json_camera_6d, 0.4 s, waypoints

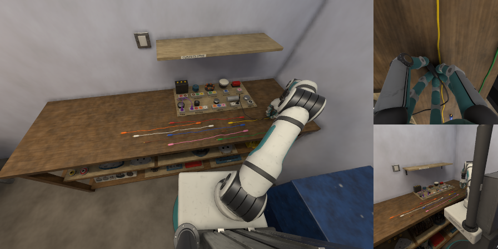R 618 -69 914, -2 59 80, -76 51 -39, 28, tips 0 -37 147, 13 -4 148, 9 11 147, -9 12 147, -12 -3 149. Base. Camera 724, 0 -58 -81
{"arm": {"position": [0.618, -0.069, 0.914], "rotation": [0.648, 0.619, -0.445, -0.762, 0.514, -0.394], "gripper": 0.028, "thumb": [0.000, -0.037, 0.147], "index": [0.013, -0.004, 0.148], "middle": [0.009, 0.011, 0.147], "ring": [-0.009, 0.012, 0.147], "little": [-0.012, -0.003, 0.149]}, "base": [0.000, 0.000, 0.000]}

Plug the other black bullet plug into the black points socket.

{"arm": {"position": [0.618, -0.073, 0.909], "rotation": [0.647, 0.620, -0.443, -0.762, 0.512, -0.396], "gripper": 0.027, "thumb": [0.000, -0.037, 0.147], "index": [0.010, -0.003, 0.147], "middle": [0.009, 0.012, 0.147], "ring": [-0.009, 0.012, 0.146], "little": [-0.004, -0.003, 0.145]}, "base": [0.000, 0.000, 0.000]}
